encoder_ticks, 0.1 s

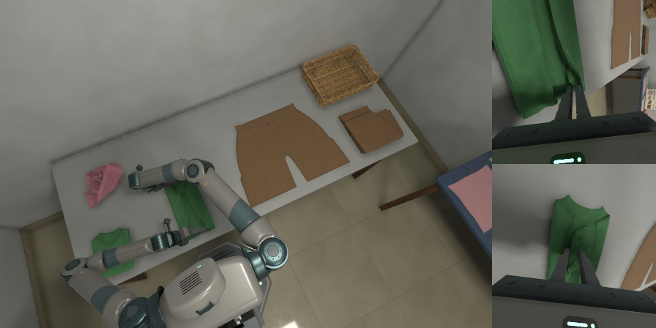R joints 83 -12 -119 59 90 -89 72, 618 34 38, 0 -45 -89, 0 -89 45, 25. L joints 51 40 -99 134 38 -44 100, 324 -20 33, 0 -69 -72, -1 -72 69, 9. Torso joints 768. Base. Camera 97 -115 1519, 29 -17 -94, -43 -90 3
2994,1915,699,2715,3067,1038,2870,25,2634,2506,918,3568,2479,1548,3184,9,768,0,0,2048

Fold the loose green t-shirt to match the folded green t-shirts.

3001,1941,720,2754,3065,1070,2882,31,2648,2502,918,3582,2489,1511,3195,14,767,0,0,2048
